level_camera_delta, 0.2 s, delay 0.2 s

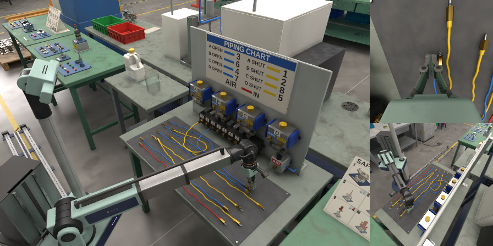R 295 1087 879, 16 97 -20, -79 0 -61, 0. Base. Camera 1125, -3 61 80, 100 4 0

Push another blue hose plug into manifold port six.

R504519491500501500530 B500500500
